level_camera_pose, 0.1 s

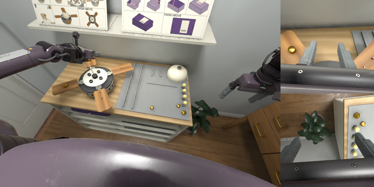R 419 403 238, 0 100 0, -98 0 18, 110. L -296 449 600, 25 59 77, 95 0 -31, 42. Base. Head 10 57. Camera 1496, 0 84 54, 100 0 0
R605601310500600500402500518110 L426612400525559577595500469042 B500500500 E500500

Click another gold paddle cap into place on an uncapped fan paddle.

L440610391530559574593500462042
